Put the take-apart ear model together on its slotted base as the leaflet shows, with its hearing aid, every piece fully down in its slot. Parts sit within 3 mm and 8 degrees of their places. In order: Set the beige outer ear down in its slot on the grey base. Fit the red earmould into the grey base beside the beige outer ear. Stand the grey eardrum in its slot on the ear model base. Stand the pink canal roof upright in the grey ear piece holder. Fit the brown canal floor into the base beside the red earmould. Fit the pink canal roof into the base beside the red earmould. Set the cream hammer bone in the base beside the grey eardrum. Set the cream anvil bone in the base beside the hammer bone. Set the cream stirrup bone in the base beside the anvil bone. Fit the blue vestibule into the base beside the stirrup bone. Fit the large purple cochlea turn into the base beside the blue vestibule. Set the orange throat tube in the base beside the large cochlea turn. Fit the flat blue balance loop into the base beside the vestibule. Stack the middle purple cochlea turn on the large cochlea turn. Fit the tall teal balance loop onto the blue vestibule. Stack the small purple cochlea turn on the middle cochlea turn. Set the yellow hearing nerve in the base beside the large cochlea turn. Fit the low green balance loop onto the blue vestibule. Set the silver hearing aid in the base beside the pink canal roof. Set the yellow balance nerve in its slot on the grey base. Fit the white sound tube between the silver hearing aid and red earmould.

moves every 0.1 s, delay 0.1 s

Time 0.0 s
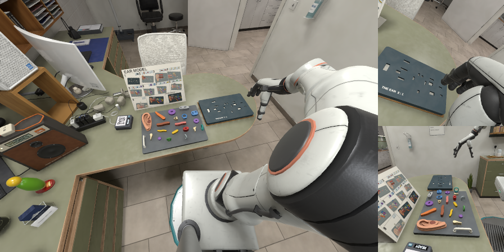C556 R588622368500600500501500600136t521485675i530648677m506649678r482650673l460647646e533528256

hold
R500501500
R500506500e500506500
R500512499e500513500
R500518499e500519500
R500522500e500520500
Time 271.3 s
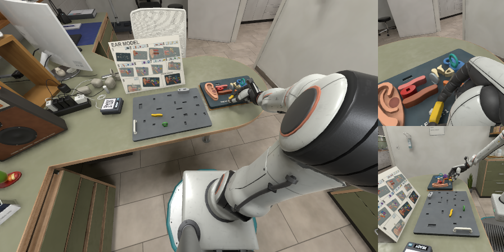C556 R567635392451581533559503580026t522535676i522601678m509564589r486560580l469559572e541529265

R498497503491502491500
R498498502491501492500
R498497503492501493500
R499499503492501494500
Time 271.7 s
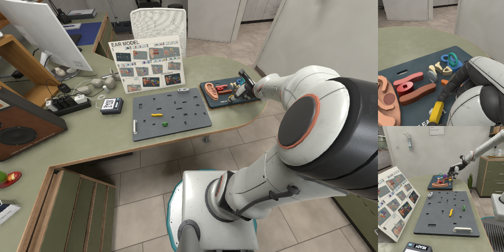C556 R567635393460588525561506579026t522535676i522601678m509564589r486560580l469559572e540529264

R498499502492501493500
R498498502491501492500
R498498503491501492500
R498499503490501491500
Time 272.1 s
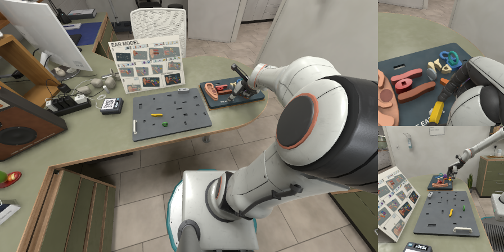C556 R567634394471595512564509577026t522535676i522601678m509564589r486560580l469559572e540529266

R498500503489501490500
R498499504488501489500
R497499505487501488500
R497499504488501488500
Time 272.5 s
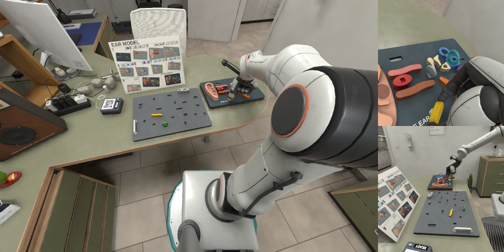C556 R566634394485599498566512574026t522535676i522601678m509564589r486560580l469559572e541530273

R497500504489501488500
R497500503489501488500
R497500503489501488500
R497501503489501489500
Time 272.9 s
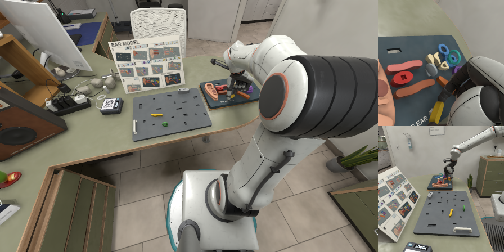C556 R566634395502598482570511570026t522535676i522601678m509564589r486560580l469559572e540532282

R496501503490501489500
R496501503491502489500
R497501503491502489500
R497502503491502489500
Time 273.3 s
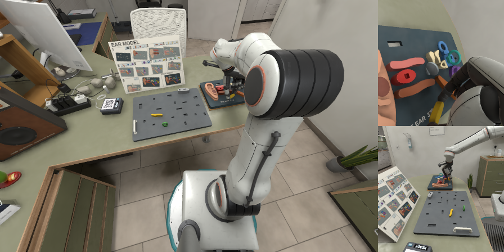C556 R566634396517593469574509567026t522535676i522601678m509564589r486560580l469559572e537535293

R497502503491502489500
R497501502491502490500
R497501502492502490500
R497502502492502490500
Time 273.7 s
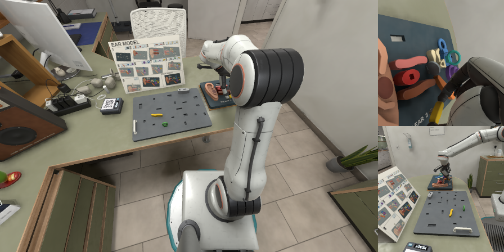C556 R565634397532584456577504563026t522535676i522601678m509564589r486560580l469559572e534540303

R498502502492502490500
R499502502493502491500
R499502501495502493500
R499504500496502496500
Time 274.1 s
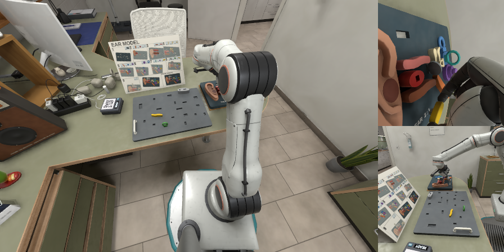C556 R565635398539576448580500560026t522535676i522601678m509564589r486560580l469559572e530546311

R500505500498501498500
R501505499499500499500
R501501499
hold
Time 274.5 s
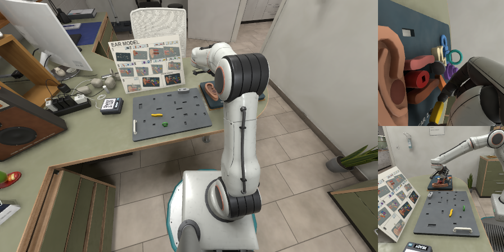C556 R565637398540574446580500560026t522535676i522601678m509564589r486560580l469559572e530547313

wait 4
R501500499
hold
hold
R501499499
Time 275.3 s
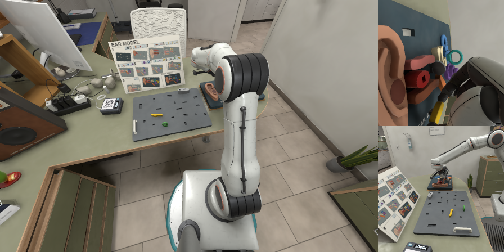C556 R565637398540574446580500560026t522535676i522601678m509564589r486560580l469559572e530547313

R500500498501500501500
R499502498503499503500
R499503498503499503500
R500503498
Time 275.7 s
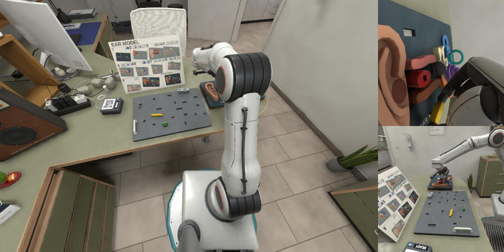C556 R564638397538577449579501561026t522535676i522601678m509564589r486560580l469559572e530546312

R500503499
hold
hold
R501499499t500506499i500493499
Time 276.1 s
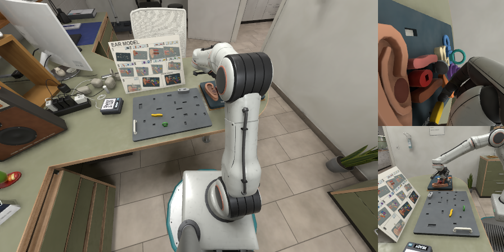C556 R564639398538577449579501561026t521535676i522601678m509564589r486560580l469559572e530546312

R501498499t500502500i500498500
Rt500499500i500501500
Rt500499500i500501500
Rt500498500i500502500
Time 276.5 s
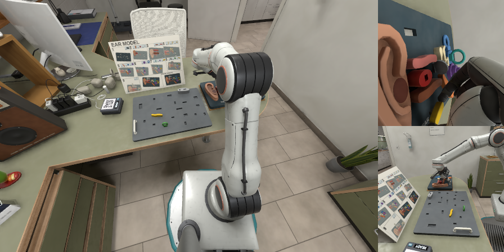C556 R564638397538577449579501561029t521533677i521602678m509564589r486560580l469559572e530546312

Rt500498500i500502500
Rt500496500i500504500
Rt500494500i500504500m500499505r500498503l500499502
Rt500494500m500499508r500498509l500499505
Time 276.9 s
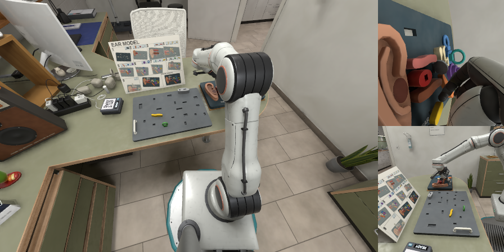C556 R564638398538577449579501561034t521529677i521606678m509564590r486560580l469559573e530546312

Rm500499508r500498508l501496506
Rm500500509l501498507
Rm500499508r500500503l500500504
Rm499499507r500500503l500501504
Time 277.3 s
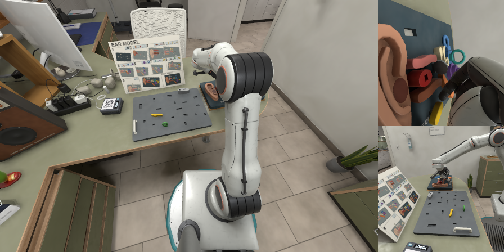C556 R564638398538577449579501561038t521526677i521607678m509562602r486558589l469556581e530546312

Rr500500503
Rr500500503
Rr500500503l501499501
R500497499l501499501
R500493499
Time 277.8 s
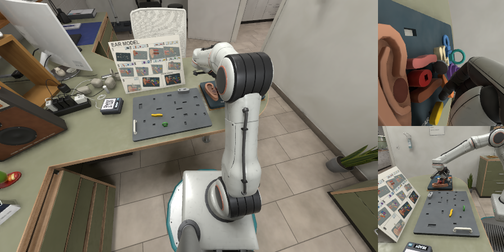C556 R564638397538577449579501561038t521526677i522608678m508562605r486557594l470556584e530546311

R500488499500499501500t500506500i500495500l500500501
R501484499501497501500i500490500
R501484498503494502500i500494500
R500488497504490503500t500504500i500495500
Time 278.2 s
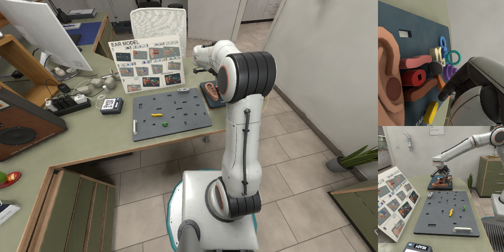C556 R564633397539579452576501565029t521531677i522601678m508561605r486558594l470556585e531543307

R500493497505487504500t500504500i499497500
R500496496506485505500t500504500
R500498496506484506500i500496499r500500499l501500499
R500499496506483506500i500498500r500499500l501500500
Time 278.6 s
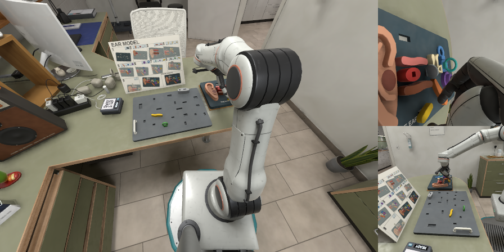C556 R564631397543584467560500580023t521535677i521598678m508561605r486558594l470556585e534536294

R501499496505483507500t500502499i500497499
R502498495505483507500t500506499i500494499m500500497r500500497l500500498
R502498496505483508500t500500501i499500500m500500501r499500500l500499500
R501498496504483508500t500498501l500500501
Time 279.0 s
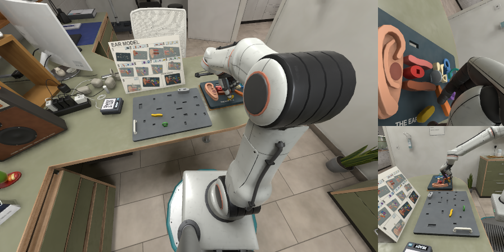C556 R565631397542589482541500591018t521539676i522595677m509561603r486557592l470556583e537531279

R502498496504483508500m500501502r500500502
R502499496503483509500
R503499497502484509500i500499500
R503498498502485508500
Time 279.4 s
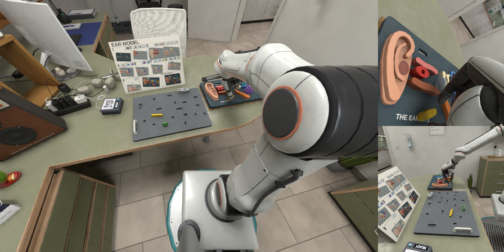C556 R565631397534594495516499599023t521536677i521598678m509562605r486557594l470556585e539530270

R503498498502487507500
R503499498501488506500
R502499498501489506500
R502499499500489506500
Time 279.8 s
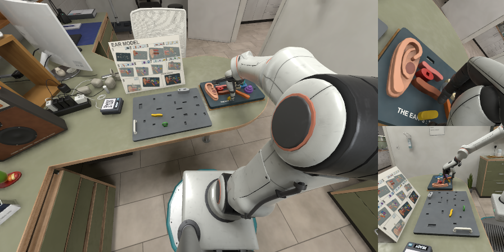C556 R565631396525597503495498600023t521536677i521598678m509562605r486557594l470556585e540529267

R503499499500488506500
R503500499500488507500
R502500499499488507500
R502499499499486507500
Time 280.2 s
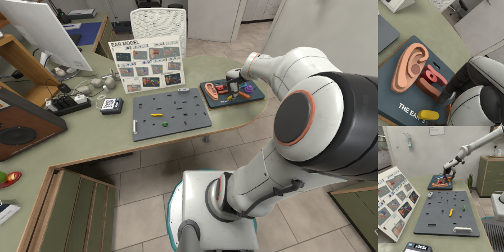C556 R565631396517598506480497598023t521536677i521598678m509562605r486557594l470556585e541529268

R502499500498484508500
R503499500497484509500
R503500500497484509500
R502500500498487507500
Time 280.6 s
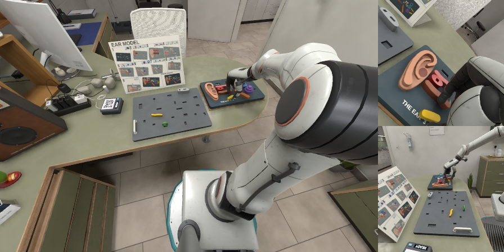C556 R566631396505600506458497591023t521536677i521598678m509562605r486557594l470556585e545531276

R501500500498491505500
R500501500498495503500
R500503499499497502500
R500503499
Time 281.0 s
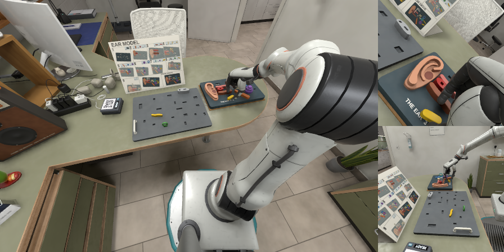C556 R566632396498600504447495584023t521536677i521598678m509562605r486557594l470556585e548532280

hold
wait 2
Rt500501500i500499500
Rt500506499i500495499m500500499r500500499l500500499
Rt500503500i500498500m500500501
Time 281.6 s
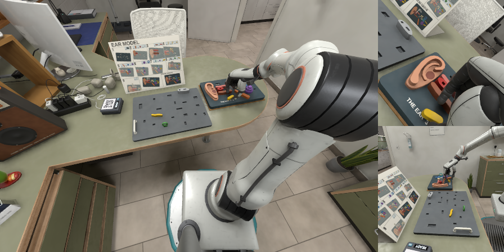C556 R566632396498600504447495584021t521537677i522597678m509562605r486557594l470556585e548532281

Rt500503499i500498499m500500501
Rt501507499i501493499m500500498r500501498l501500498
Rt500500499i499500500m500500501r500500501l501500501
Rt500504499i500496499m500500499r500500499l500500499
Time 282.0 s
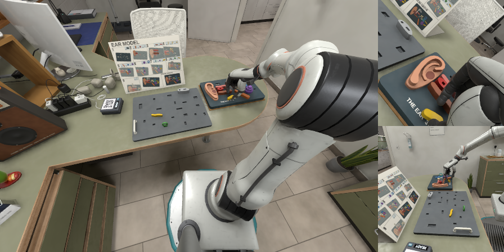C556 R566632396498600504447495584014t522542676i522593677m509561604r486557593l470556584e548532281

Rt499497501i499501501m500500502r500500501l500500501
R501502499t500501500i500498500m500501500
R502507500500499499500t501506499i501493499m500500497r500501497l501500498
R502511500500498499500t500498500i499500500m500500501r500500501l500500501
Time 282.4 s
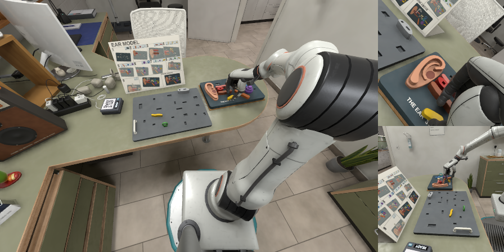C556 R566634396498600504446496584009t522545675i522589677m509562603r486558592l470556583e548532282

R501510500i499502501
R500507499t499500501i499499501
R500504499t500502501i500496500
Rt500504501i501494500m499501500l501500500
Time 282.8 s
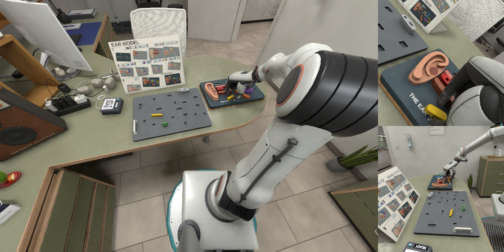C556 R566637396498600504445496583011t521543676i522589678m509561606r486557594l469556585e549533283

Rt500504500i501495500
Rt500505500i501495500
Rt500505500i501495500
Rt500504500i501495500
